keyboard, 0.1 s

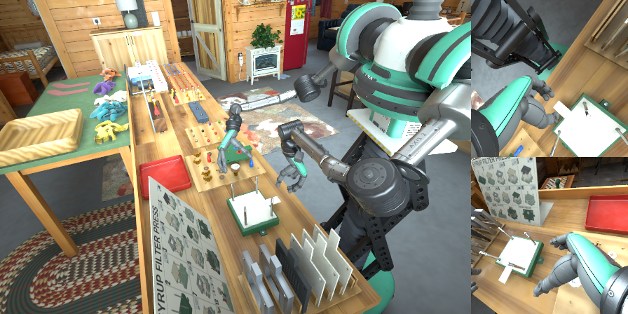R -25 605 805, 47 68 -57, -87 25 -42, 96, tips 15 -12 123, 21 106 124, 4 106 125, -13 107 122, -28 104 102. L 142 613 665, -50 86 -3, -86 -50 -5, 34, tips 15 -22 124, 24 -71 125, 7 -71 125, -10 -40 66, -21 -39 60. Base. Camera 719, -3 58 81, 100 5 0

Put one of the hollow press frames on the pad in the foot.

L> a2 r16 s15 i1 q1 l1 x1
